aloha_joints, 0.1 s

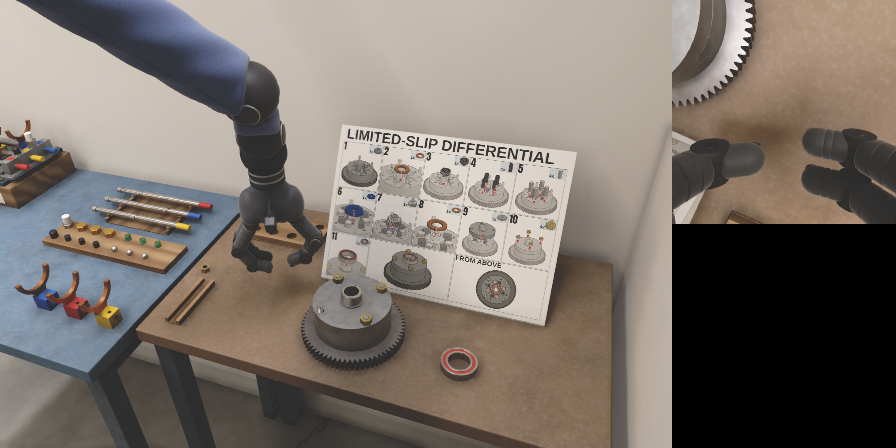R joints 125 6 134 101 37 25 85, 690 -633 876, 0 0 -100, 19 98 0, 26, tips 0 -25 159, 15 22 160, -15 24 160. Torso joints 617. Base. Camera -131 -588 1524, 81 -15 -57, -22 -97 -6
[2.175, 0.102, 2.338, 1.771, 0.652, 0.437, 1.489, 0.17, 0.000, -0.025, 0.159, 0.015, 0.022, 0.160, -0.015, 0.024, 0.160, 0.617, 0.000, 0.000, 0.000]

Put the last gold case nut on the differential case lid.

[2.120, 0.024, 2.361, 1.730, 0.701, 0.421, 1.368, 0.17, 0.000, -0.025, 0.159, 0.015, 0.023, 0.160, -0.015, 0.024, 0.161, 0.617, 0.000, 0.000, 0.000]
